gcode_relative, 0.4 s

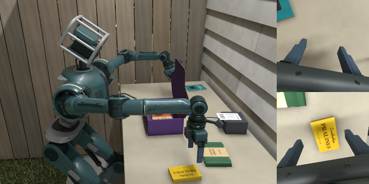R 624 -347 911, 1 0 -100, 34 -94 1, 92. L 506 460 895, 43 -3 -90, -15 -99 -4, 69. Base. Camera 573 -1250 1547, -18 90 -39, 98 19 -1

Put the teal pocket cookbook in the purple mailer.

T2 G91 G1 X34.4 Y71.1 Z-12.5 A-1.0 B-1.6 C16.3 S68.5
